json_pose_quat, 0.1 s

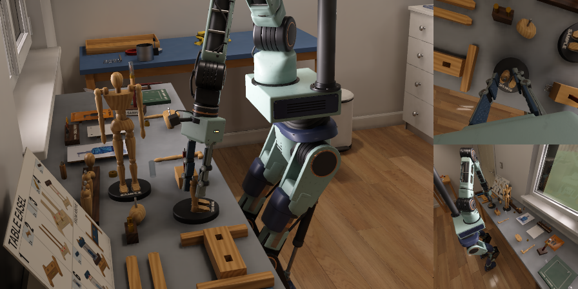R 364 374 87, 22 11 -97, 51 -86 2, 38. Base. Camera 561 1679 723, -18 -91 -37, -98 21 -5
{"arm": {"position": [0.364, 0.374, 0.087], "rotation": [0.023, -0.956, -0.264, -0.123], "gripper": 0.038}, "base": [0.000, 0.000, 0.000]}

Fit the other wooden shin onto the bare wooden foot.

{"arm": {"position": [0.361, 0.371, 0.108]}}
